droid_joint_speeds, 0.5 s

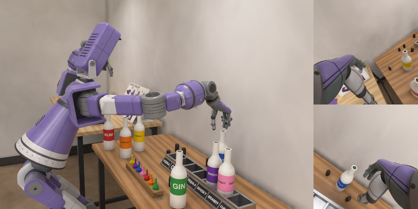R joints 127 56 -89 72 -98 63 -165, 656 -366 301, 0 0 -100, 100 4 0, 52, tips 15 13 124, 24 80 126, 6 81 126, -10 40 65. L joints 10 81 82 107 93 -115 10, 313 475 467, 0 0 -100, -100 0 0, 96, tips 15 12 123, 23 -106 124, 6 -106 125, -10 -40 66. Torso joints 383. Base. Camera -201 -1440 703, 42 88 -22, 90 -43 2

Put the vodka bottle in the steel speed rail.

[-0.02, -0.30, -0.06, -0.22, -0.22, 0.01, 0.43, 0.41, 0.000, -0.003, 0.000, 0.000, 0.004, 0.000, 0.002, 0.004, 0.000, 0.000, 0.000, 0.000, 0.00, 0.00, 0.00, 0.00, 0.00, 0.00, 0.00, 0.00, 0.000, 0.000, 0.000, 0.000, 0.000, 0.000, 0.000, 0.000, 0.000, 0.000, 0.000, 0.000, 0.000, 0.000, -0.001, 0.000]
